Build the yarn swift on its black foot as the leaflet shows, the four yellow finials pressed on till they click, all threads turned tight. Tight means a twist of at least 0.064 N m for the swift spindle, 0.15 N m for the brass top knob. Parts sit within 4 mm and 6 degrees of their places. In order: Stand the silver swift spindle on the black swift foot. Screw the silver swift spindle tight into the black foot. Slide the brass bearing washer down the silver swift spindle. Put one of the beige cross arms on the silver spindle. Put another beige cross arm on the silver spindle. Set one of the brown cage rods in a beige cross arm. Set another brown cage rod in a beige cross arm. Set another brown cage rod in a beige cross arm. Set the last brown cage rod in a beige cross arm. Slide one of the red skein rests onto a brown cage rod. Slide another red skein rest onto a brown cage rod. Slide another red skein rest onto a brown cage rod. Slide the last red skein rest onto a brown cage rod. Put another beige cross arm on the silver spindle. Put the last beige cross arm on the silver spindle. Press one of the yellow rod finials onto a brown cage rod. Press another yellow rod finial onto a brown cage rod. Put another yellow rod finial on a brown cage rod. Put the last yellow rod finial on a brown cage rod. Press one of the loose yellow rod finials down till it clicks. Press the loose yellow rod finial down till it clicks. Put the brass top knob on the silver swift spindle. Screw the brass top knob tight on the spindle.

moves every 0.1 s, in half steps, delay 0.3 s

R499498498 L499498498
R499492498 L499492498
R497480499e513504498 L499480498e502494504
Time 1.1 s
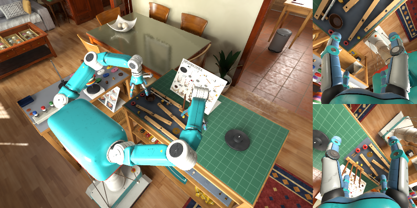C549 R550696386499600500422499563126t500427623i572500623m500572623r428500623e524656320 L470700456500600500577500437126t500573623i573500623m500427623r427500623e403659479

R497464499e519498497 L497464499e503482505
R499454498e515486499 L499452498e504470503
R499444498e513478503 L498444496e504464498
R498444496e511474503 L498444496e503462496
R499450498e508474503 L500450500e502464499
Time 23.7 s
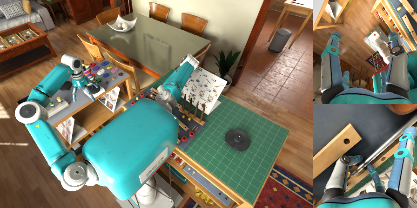C549 R519775494515593533563466569018t500485623i594500610m500515623r406500610e552665475 L400674424500600500569500573126t500573623i573500623m500427623r427500623e371640359

Rt500504500m500500499
Rt500501499m500496498
Rt500504497i501500499m500491495r499500499
Rt500507495i498500502m500486493r502500501
R502492499493500504500t500508495i495500504m500486492r504500503
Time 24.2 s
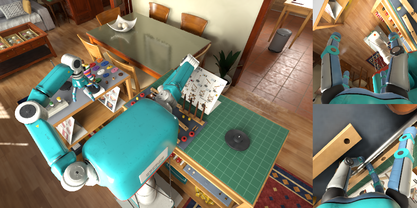C549 R519775494515593533563466569009t500490624i594500610m500513624r406500611e552665475 L400674424500600500569500573126t500573623i573500623m500427623r427500623e372640359

R503478501483500511500i494500505m500487493r505500504
R504466503476500519500i494500504r503500502
R503458505470500524500i495500503r502500501
R498450510473500525500i496500503
R493442513480500517500i494500503r503500502
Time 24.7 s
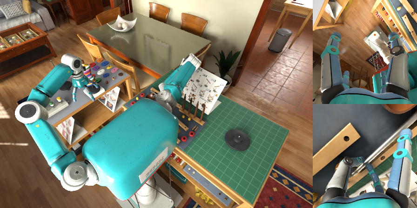C549 R519773494510596525565475572007t500490622i589500614m500511623r413500616e555663473 L400674424500600500569500573126t500573623i573500623m500427623r427500623e372640359

R487436514487500509500i495500503r505500503
R481430516492500502500
R475428522496500497500i496500502
R470430529495500496500
R462432535495500496500r502500501
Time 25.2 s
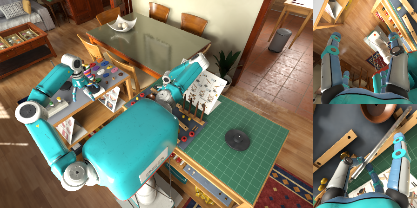C549 R517758497494600505568500574007t500490622i581500619m500511623r418500619e564656465 L400674424500600500569500573126t500573623i573500623m500427623r427500623e372640359

R456438541
R453446544498500496500i498500501m500488494r502500501
R448452547497500495500
R446460548
R445468551499500498500e440498537
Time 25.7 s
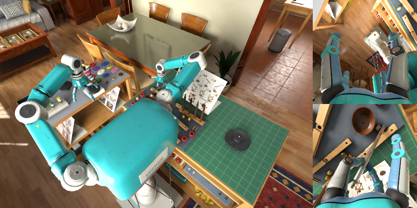C549 R507741506497600502567500574007t500490622i578500621m500511623r421500620e562655466 L400674424500600500569500573126t500573623i573500623m500427623r427500623e372640359

R447476550e438500536
R450482546500500500500e441502530
R459488539
R470490529
R483494515
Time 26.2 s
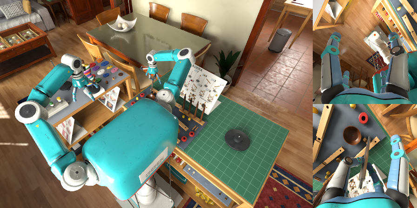C549 R490733521500600500567500574007t500490622i576500622m500511623r421500621e543655478 L400674424500600500569500573126t500573623i573500623m500427623r427500623e371640359

R494496505
hold
hold
hold
hold
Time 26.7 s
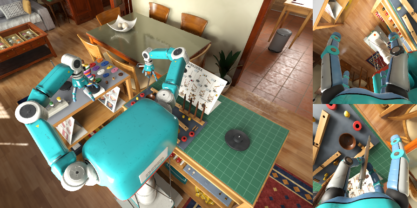C549 R486732526500600500567500574007t500490622i576500622m500511623r421500621e538656480 L400674424500600500569500573126t500573623i573500623m500427623r427500623e372640359

hold
R503496496
hold
hold
hold
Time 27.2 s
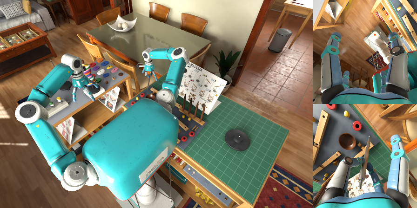C549 R486732526500600500567500574007t500490622i576500622m500511623r421500621e538656480 L400674424500600500569500573126t500573623i573500623m500427623r427500623e372640359

R502472499t500510494m500485491r501500500
R506448499t500514492m500480487
R527436504500496500500t500514491m500479486r501500500
R551436512500490500500r502500501
R574442518500486500500
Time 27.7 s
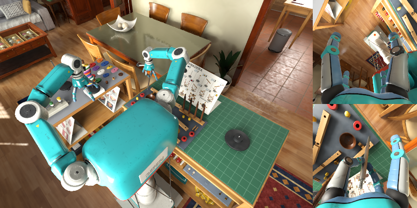C549 R486727525500600500567500574007t500491622i576500622m500511623r422500621e539655479 L400674424500600500569500573126t500573623i573500623m500427623r427500623e372640359

R587452520500486500500
R584460520500486500500
R574466516499488498500
R556472512499490498500
R539478509502492499500
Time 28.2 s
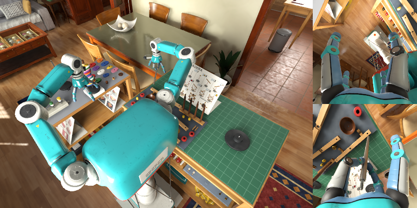C549 R503714530499600500559500580006t500491622i576500622m500511623r424500622e548653475 L400674424500600500569500573126t500573623i573500623m500427623r427500623e372640359

R521486505
hold
hold
hold
hold
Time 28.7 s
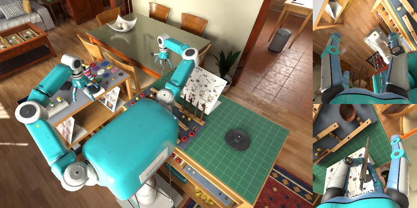C549 R514709533500600500554500584006t500491622i576500622m500511623r424500622e553652472 L400674424500600500569500573126t500573623i573500623m500427623r427500623e372640359

hold
B496500500
B490500500
B484500500
R506494495 B477500500
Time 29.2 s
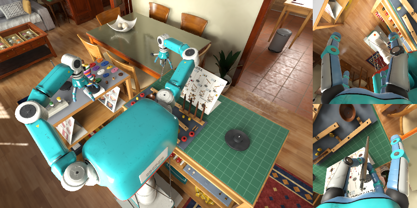C549 R514710533500600500554500584006t500491622i576500622m500511623r424500622e553652471 L400675424500600500569500573126t500573623i573500623m500427623r427500623e372640359

B470500500
B463500500
B457500500
B452500500
B446500500
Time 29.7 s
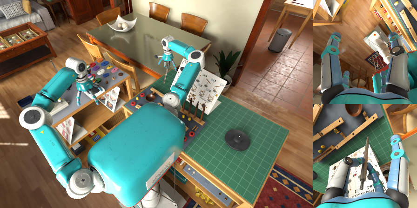C549 R524710523500600500554500584006t500491622i576500622m500511623r424500622e564652462 L410675414500600500569500573126t500573623i573500623m500427623r427500623e383640349

B442500501
B438500501
B434500501
B431500501
B429500500
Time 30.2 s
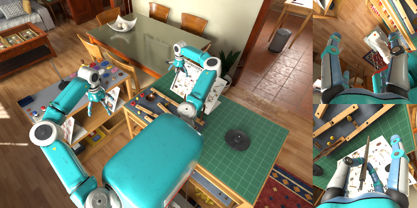C549 R543709505500600500553500585006t500491622i576500622m500511623r424500622e581652446 L430674396500600500569500573126t500573623i573500623m500427623r427500623e399639333

B428500500
B428500500
B429500500
B429500500
B430500500
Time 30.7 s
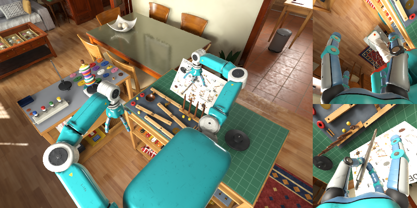C549 R572708479500600501553500585006t500491622i576500622m500511623r424500622e614652417 L458673369500600501568500573126t500573623i573500623m500427623r427500623e426638305

B434500500
B437500500
B440500500
R511494490501500502500 B444500500
B449500500
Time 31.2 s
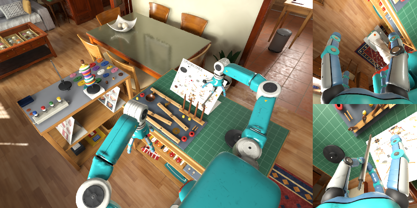C549 R598710455501600500553500585006t500491622i576500622m500511623r424500622e636652395 L484675345501600500568500573126t500573623i573500623m500427623r427500623e455640281

B454500501
B460500501
B466500501
B473500501
B479500501
